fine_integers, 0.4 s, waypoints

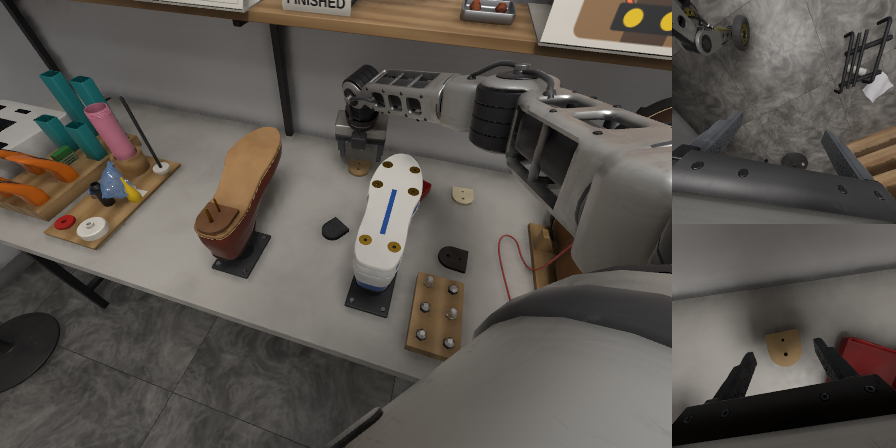R 602 -418 831, 22 -20 -96, -69 -73 -1, 80. L 199 538 918, 0 0 -100, 0 100 0, 110. Base. Head -32 50. Camera 105 -40 1306, 54 -33 -77, -52 -85 0
60227,-41785,83140,27941,-11089,4251,7994,19912,53807,91781,-2,31414,7,11000,0,0,0,-5505,8792

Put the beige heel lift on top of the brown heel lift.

60941,-42127,79523,27809,-11138,4217,7994,19919,53805,91771,-1,31415,3,11000,-24,-4,2,-5492,8789
